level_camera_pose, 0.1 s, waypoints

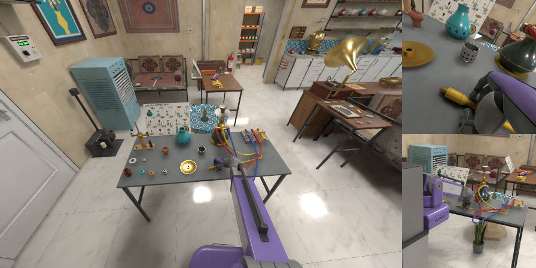R 108 858 602, -28 96 -7, -23 1 97, 6, tips 17 30 104, 18 66 105, 6 36 87, -9 31 78, -18 32 70. Base. Camera 858, 0 65 76, 100 0 0
R527714400472596493477501597006t500500500i500500500m500500500r500500500l500500500 B500500500

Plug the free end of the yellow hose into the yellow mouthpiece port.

R527714400471596493477500597000t500505501i500496500r500500499l500500501
